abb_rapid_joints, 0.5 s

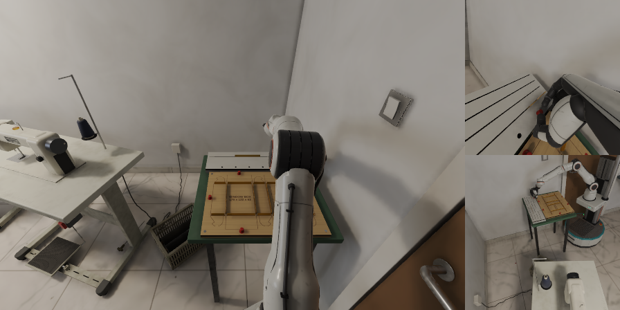R joints 31 37 78 -58 63 67, 620 -456 841, 0 0 -100, -5 -100 0, 8, tips 24 47 154, 25 89 157, 9 62 106, -14 57 93, -30 55 85. Torso joints 390. Base. Head -23 36. Camera 23 121 1473, 74 -31 -59, -39 -92 0
MoveAbsJ [30.6,36.7,78.2,-58.2,62.7,66.9], vmax, fine, tool0;
g_MoveTo 7.6;
Set_thumb [24.4,46.5,154.3];
Set_index [25.2,89.0,156.9];
Set_middle [8.6,61.8,105.5];
Set_ring [-13.8,57.1,93.4];
Set_little [-29.9,55.1,84.6];
Set_torso [390.1];
Set_base [0.0,0.0,0.0];
Set_head [-22.9,35.9];

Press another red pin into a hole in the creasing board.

MoveAbsJ [30.5,37.3,78.9,-58.6,61.5,68.5], vmax, fine, tool0;
g_MoveTo 8.0;
Set_thumb [24.4,46.6,154.3];
Set_index [25.2,89.1,156.8];
Set_middle [8.3,62.1,105.7];
Set_ring [-13.9,57.1,93.5];
Set_little [-30.2,55.2,84.9];
Set_base [-0.1,0.0,0.0];
